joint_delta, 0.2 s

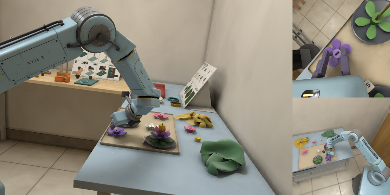R joints 25 55 18 85 -130 -66 -105, 639 -19 42, 2 67 -74, 100 -4 0, 31. Torso joints 475. Base. Camera -18 -666 389, 76 61 -24, 65 -75 12

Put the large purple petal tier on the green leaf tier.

R499510498500499510489500 B500500500
